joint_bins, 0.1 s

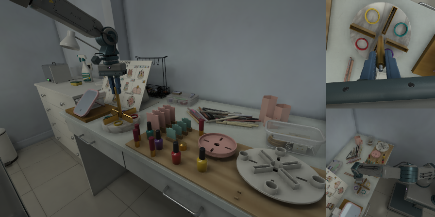R joints -53 52 -47 87 42 60 -28, 587 234 167, 0 0 -100, -39 92 0, 15. Torso joints 512. Base. Camera 177 -368 349, 72 59 -37, 61 -79 -7

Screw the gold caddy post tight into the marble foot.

124 132 121 127 133 132 171 1 128 128 128 128
